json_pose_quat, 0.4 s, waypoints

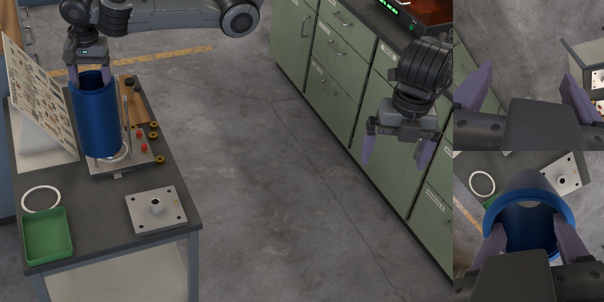R 193 -730 423, 0 0 -100, -13 99 1, 66. L 460 -54 517, 0 0 -100, 0 -100 0, 94. Base. Camera 1231 -309 1191, -74 -6 -67, -11 99 4
{"right": {"position": [0.193, -0.730, 0.423], "rotation": [0.001, 0.065, -0.998, -0.002], "gripper": 0.066}, "left": {"position": [0.460, -0.054, 0.517], "rotation": [0.001, -1.000, 0.000, 0.000], "gripper": 0.094}, "base": [0.000, 0.000, 0.000]}

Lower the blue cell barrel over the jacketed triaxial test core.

{"right": {"position": [0.114, -0.750, 0.483], "rotation": [-0.001, 0.065, -0.998, 0.001], "gripper": 0.077}, "left": {"position": [0.461, -0.056, 0.517], "rotation": [0.000, -1.000, 0.000, 0.000]}}
